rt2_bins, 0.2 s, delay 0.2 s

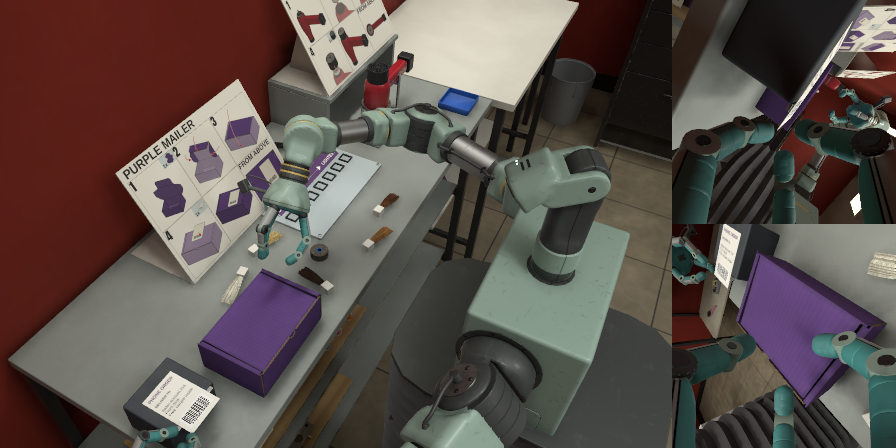R 521 24 969, -10 71 -70, -10 -71 -70, 53, tips 0 -35 146, 30 17 146, -30 17 147. L 464 394 888, 16 -93 -34, 88 -2 47, 21, tips 0 19 145, 15 -9 145, -16 -10 144. Base. Camera 11 672 1849, 35 -62 -70, -87 -49 0

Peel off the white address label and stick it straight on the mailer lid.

0 128 128 128 128 128 128 159 128 128 128 128 128 128 128 128 128 130 117 128 128 128 128 203 128 129 129 130 127 129 127 127 129 128 128 128
